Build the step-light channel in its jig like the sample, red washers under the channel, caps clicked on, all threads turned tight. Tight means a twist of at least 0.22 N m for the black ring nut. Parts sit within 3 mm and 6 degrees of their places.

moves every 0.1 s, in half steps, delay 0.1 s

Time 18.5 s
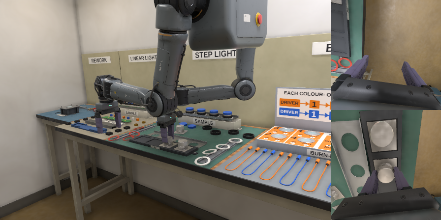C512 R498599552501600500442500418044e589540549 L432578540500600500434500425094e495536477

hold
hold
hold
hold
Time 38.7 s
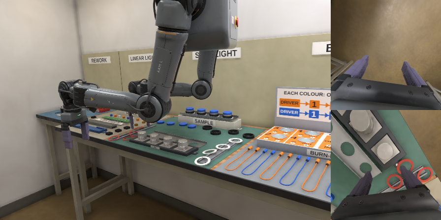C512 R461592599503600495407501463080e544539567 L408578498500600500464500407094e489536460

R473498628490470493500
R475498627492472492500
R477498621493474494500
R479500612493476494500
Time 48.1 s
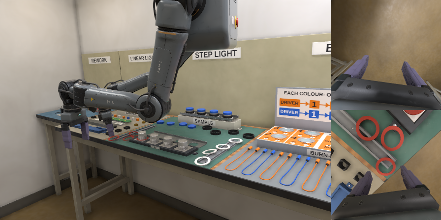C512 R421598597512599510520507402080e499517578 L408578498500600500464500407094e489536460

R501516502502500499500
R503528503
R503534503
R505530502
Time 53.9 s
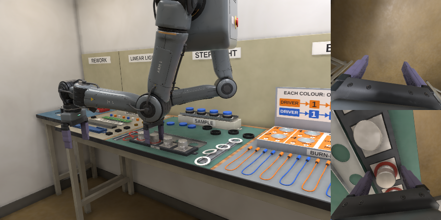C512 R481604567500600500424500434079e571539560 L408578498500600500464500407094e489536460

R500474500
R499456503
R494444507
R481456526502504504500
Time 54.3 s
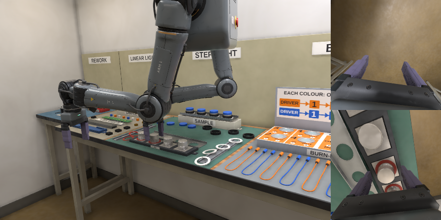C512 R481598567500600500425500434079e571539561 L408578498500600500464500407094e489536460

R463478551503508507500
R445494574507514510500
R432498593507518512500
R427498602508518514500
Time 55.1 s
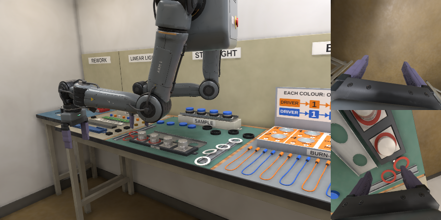C512 R458592600486599510414493450079e551540567 L408578498500600500464500407094e489536460

R476510535504506505500
R490522513
R500530504
R500526500
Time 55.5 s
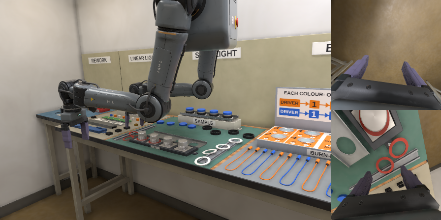C512 R451594609483597515411491455079e545539570 L408578498500600500464500407094e489536460

R500518500
hold
hold
R500500500
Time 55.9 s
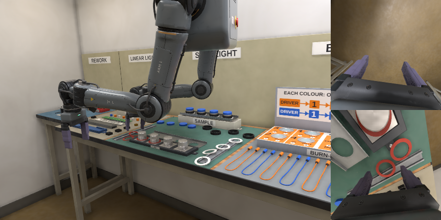C512 R451598610483597515411491455079e545539569 L408578498500600500464500407094e489536460

hold
hold
R499506503
R497514503
R495526504
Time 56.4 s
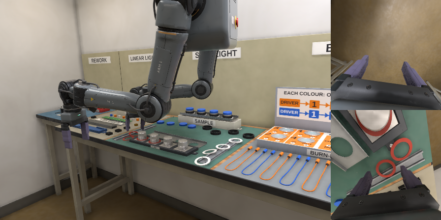C512 R451599610483597515411491455079e545539569 L408578498500600500464500407094e489536460

R495536504
R495530504
R496518502
R498508501
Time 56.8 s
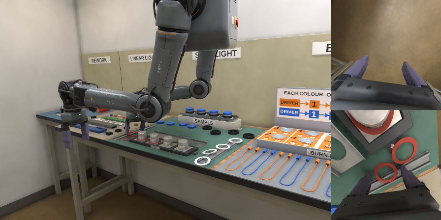C512 R450606611483597515411491454079e542539569 L408578498500600500464500407094e489536460

hold
R500502500500500500480
R500504500
hold
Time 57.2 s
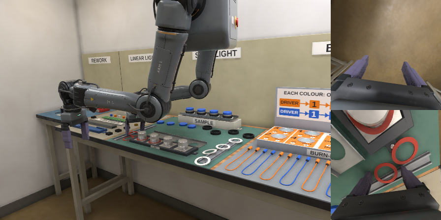C512 R450606611484598515411492455079e542539569 L408578498500600500464500407094e489536460

hold
hold
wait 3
R503490501
R506474499
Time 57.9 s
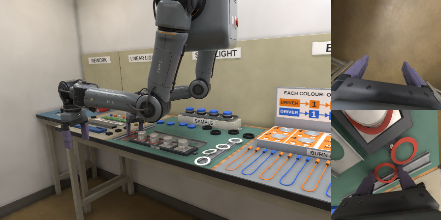C512 R450606611483597515411491454062e542539569 L408578498500600500464500407094e489536460

R511448486497496499500
R524432470497492497500
R547442442496486495500
R568464420494480492500
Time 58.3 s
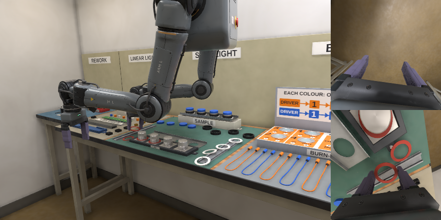C512 R453596608483598513413491452062e546540568 L408578498500600500464500407094e489536460

R580486408493478490500
R581498406495476489500
R580502404495476489500
R581502406493476490500
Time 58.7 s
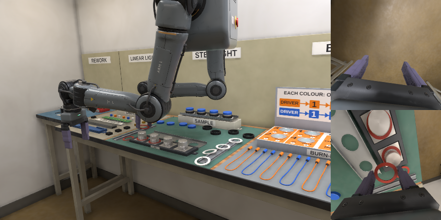C512 R468591588488599507421495439062e563540564 L408578498500600500464500407094e489536460

R581500406493476490500
R582500403495476489500
R578500409498476490500
R573502418498478490500
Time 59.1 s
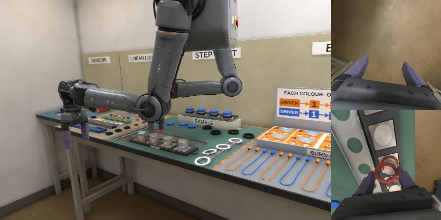C512 R486591567495600502433498425062e580537563 L408578498500600500464500407094e489536460

R555502437497484493500
R534502459498490495500
R515504480
R504508494
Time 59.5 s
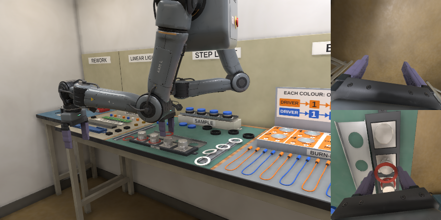C512 R499591553500600500443500418062e588534569 L408578498500600500464500407094e489536460

R500508500
R498504501500498500500
hold
hold
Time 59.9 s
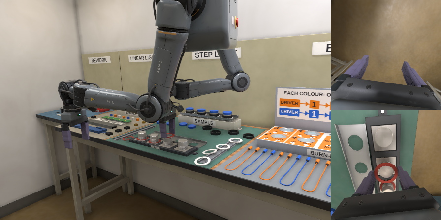C512 R499592552501600500444500417062e588534569 L408578498500600500464500407094e489536460

hold
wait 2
R500506500
R500514500
R500524500
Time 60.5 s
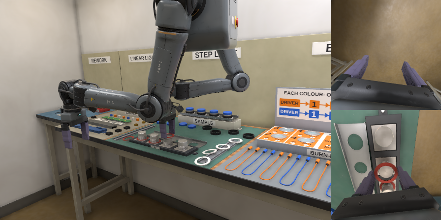C512 R499593552500600500444500417062e588534568 L408578498500600500464500407094e489536460

R500532500
R500536500
R500536500
R500526500
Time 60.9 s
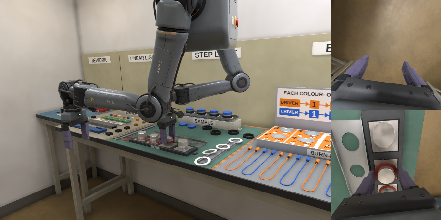C512 R499600552501600500444500417062e587534567 L408578498500600500464500407094e489536460

R500516500500500500517
hold
R500502500
hold
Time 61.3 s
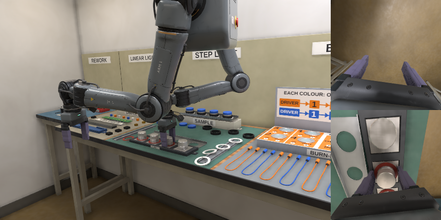C512 R499603552501600500444500417062e587534566 L408578498500600500464500407094e489536460

hold
hold
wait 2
R500488500
R500472500
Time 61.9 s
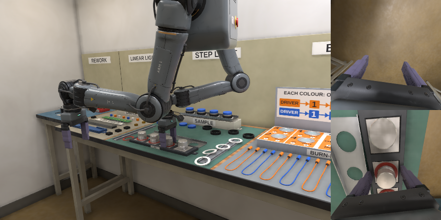C512 R499604552501600500444500417079e587534566 L408578498500600500464500407094e489536460

R497452503
R491442508
R467458523499498498500
R441482541498496496500
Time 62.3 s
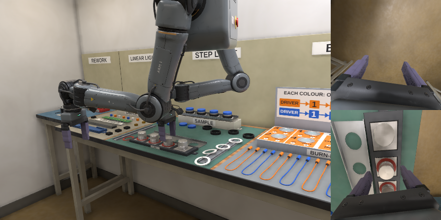C512 R498594553500600500444500417079e587534568 L408578498500600500464500407094e489536460

R418496558500494496500
R402498571500494496500
R394498577499494494500
R394500577501494493500
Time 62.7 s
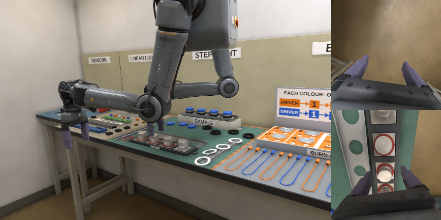C512 R481592565504600499448501415079e570539562 L408578498500600500464500407094e489536460

R396500576502492495500
R397498578502492495500
R399498575500494496500
R406500569501494497500
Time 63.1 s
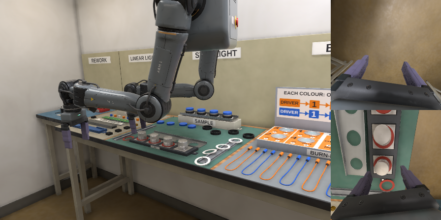C512 R458592583509600500453504412079e542539566 L408578498500600500464500407094e489536460

R432502549501496497500
R461508530501496497500
R483524512
R495536504
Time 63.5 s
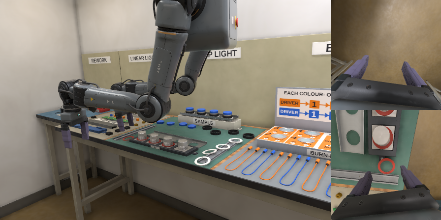C512 R443592594512599500456505410079e524534572 L408578498500600500464500407094e489536460

R500532500
R502520499
hold
hold
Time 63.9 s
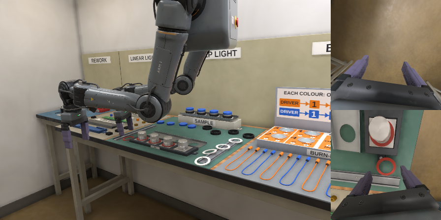C512 R442599595512599501457506410079e523533572 L408578498500600500464500407094e489536460

R500500500
hold
hold
R500500500500496500500
R500502500500490500500
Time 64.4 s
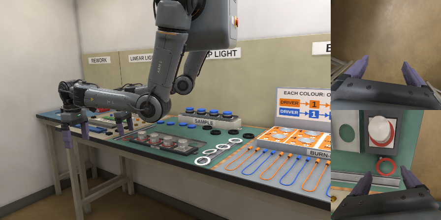C512 R442599595512599501457506410079e523533572 L408578498500600500464500407094e489536460

R499506498498484501500
R499512498498482501500
R502526499500488500500
R503536501
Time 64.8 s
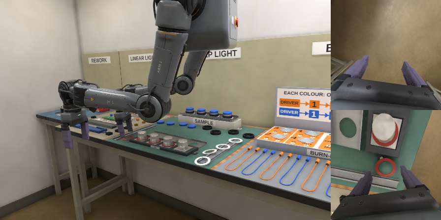C512 R442601594511599501467505406079e523533572 L408578498500600500464500407094e489536460

R503532501
R503520501
hold
hold
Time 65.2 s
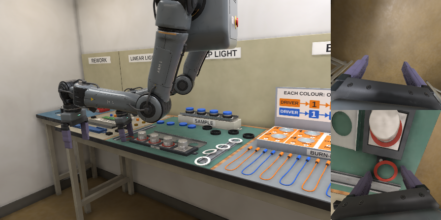C512 R443607595511599501468505405080e522533573 L408578498500600500464500407094e489536460

hold
R500504500500500500480
hold
hold
hold
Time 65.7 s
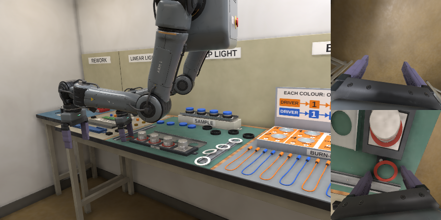C512 R443607595511599501468504405079e523533572 L408578498500600500464500407094e489536460

hold
hold
hold
hold
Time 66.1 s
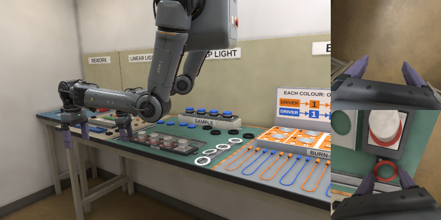C512 R442607594511599501468504405063e522533572 L408578498500600500464500407094e489536460

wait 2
R503492501
R503476501
R500450500
R499432498
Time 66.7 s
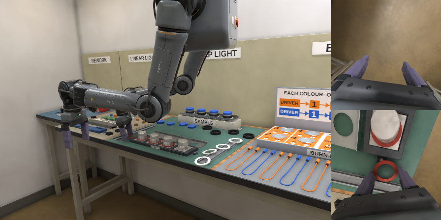C512 R443604595511599501468505405063e523533572 L408578498500600500464500407094e489536460

R506438493
R518458486
R543480468500500500500
R567494449499500503500
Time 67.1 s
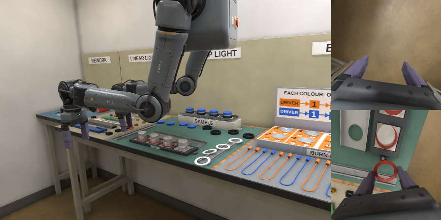C512 R444592593511599501468505405063e527535571 L408578498500600500464500407094e489536460

R583502435499500503500
R590502432499500503500
R590500432499500503500
R592500431499500503500
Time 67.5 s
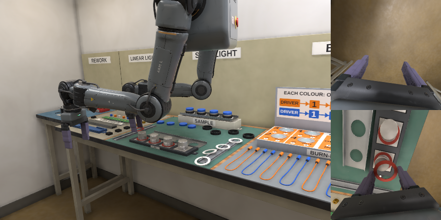C512 R461591580508600501468504405063e546540564 L408578498500600500464500407094e489536460

R591502429499500503500
R591502429499500503500e600490489
R590500430500500504500e598484499
R590500430e594478516
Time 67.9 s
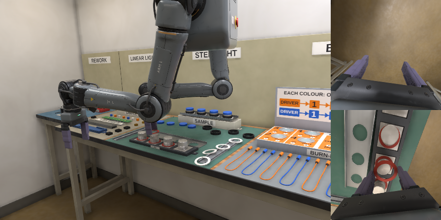C512 R481591564506600501468503405063e569539561 L408578498500600500464500407094e489536460

R590500432499500503500
R590502432499500503500
R587502434499500503500
R577500440499500503500
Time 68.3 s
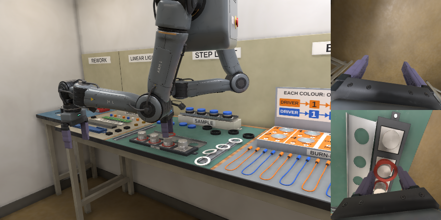C512 R502591548503600501468502405063e588533569 L408578498500600500464500407094e489536460

R555500456499500503500
R531502476
R512506488498500501500
R502508495
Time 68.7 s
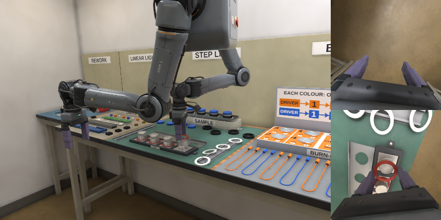C512 R514591539501600501468501405063e593529582 L408578498500600500464500407094e489536460

R500508500
hold
hold
hold
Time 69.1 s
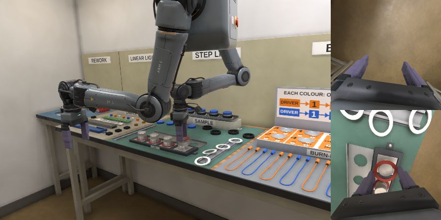C512 R515592538501600500468501405063e593529582 L408578498500600500464500407094e489536460

hold
R498500501
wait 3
R500506500
R497512499
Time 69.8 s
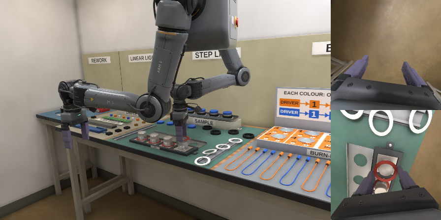C512 R515593538501600500468501405063e593529582 L408578498500600500464500407094e489536460

R497522499
R500532500
R501538502
R501536502
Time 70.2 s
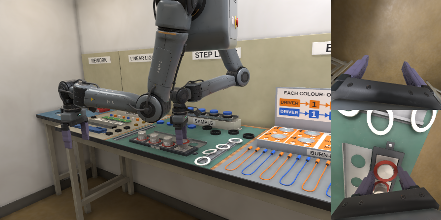C512 R514597538501600500468501405063e592529582 L408578498500600500464500407094e489536460

R500524500
R499514498500500500517
R500508500
hold
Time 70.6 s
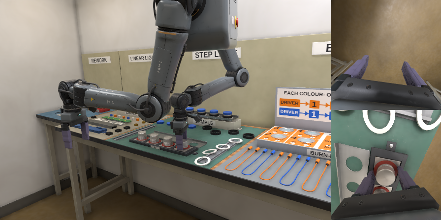C512 R514603538501600501468501405063e591530582 L408578498500600500464500407094e489536460

hold
hold
hold
R500486500
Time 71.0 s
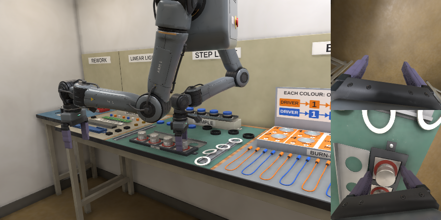C512 R514604538501600501468501405080e591530582 L408578498500600500464500407094e489536460

R500472500500500500470
R500454504
R497442512500504500500
R490458537500512500500
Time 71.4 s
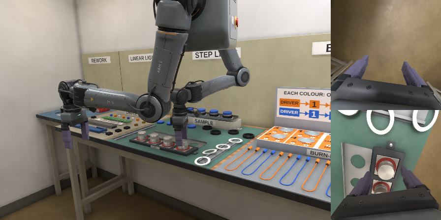C512 R514596539501600500467501405080e592529582 L408578498500600500464500407094e489536460

R484482568500520500500
R475496598500530500500
R471500618501536502500
R472500621503536501500
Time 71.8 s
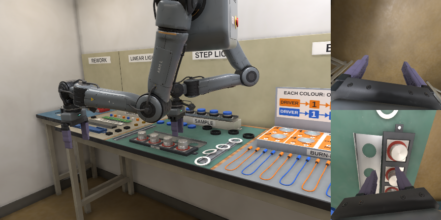C512 R510592556501600500451500413050e599528569 L408578498500600500464500407094e489536460

R475500613502534499500
R481502587500526500500
R486506554500516500500
R493516525
